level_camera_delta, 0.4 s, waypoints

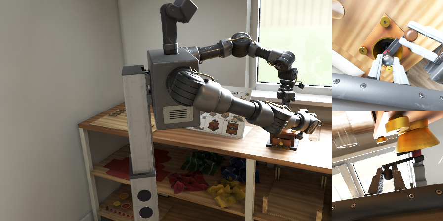R 655 582 1494, 19 15 97, -98 -2 19, 20. L 594 571 1523, 0 100 0, -1 0 -100, 24. Base. Camera 755, -2 33 95, 100 6 0

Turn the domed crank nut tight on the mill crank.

R500500500500499499480 L500500500500558500477 B500500500
